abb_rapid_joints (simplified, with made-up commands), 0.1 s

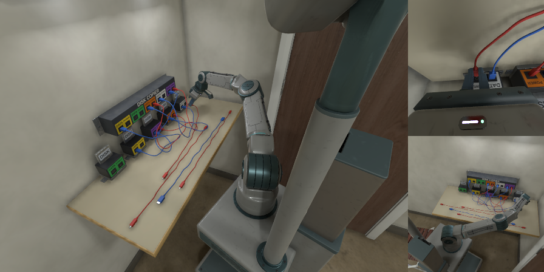R joints 59 73 67 56 -48 54 -30, 725 -358 46, 49 13 -86, -26 97 0, 11. Torso joints 471. Base. Camera -93 442 676, 52 -58 -62, -77 -64 -4
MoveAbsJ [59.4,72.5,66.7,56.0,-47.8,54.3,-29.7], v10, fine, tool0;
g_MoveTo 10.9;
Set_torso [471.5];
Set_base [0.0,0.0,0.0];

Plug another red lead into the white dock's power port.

MoveAbsJ [58.3,72.9,66.5,54.4,-47.8,54.7,-30.0], v80, fine, tool0;
g_MoveTo 0.0;
Set_base [-0.1,0.0,0.0];
